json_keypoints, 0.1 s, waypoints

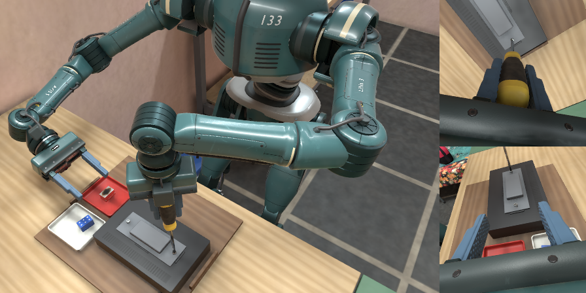R 530 -145 135, 0 93 -37, 100 0 -1, 66. L 523 84 211, 1 -1 -100, -69 72 -1, 29. Base. Camera 781 375 773, -58 -39 -72, -56 83 0
{"right": {"points": [530.0, -256.6, 179.7, 486.6, -145.3, 135.6, 572.4, -145.1, 134.8]}, "left": {"points": [522.1, 85.0, 330.6, 506.1, 101.9, 210.4, 539.7, 66.6, 210.9]}, "base": [0.0, 0.0, 0.000]}

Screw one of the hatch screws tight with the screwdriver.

{"right": {"points": [529.8, -255.4, 180.5, 486.2, -144.4, 135.6, 571.9, -144.3, 134.6]}, "left": {"points": [520.5, 86.6, 330.6, 519.0, 95.7, 210.6, 524.6, 76.2, 210.7]}, "base": [0.8, -0.6, 0.001]}
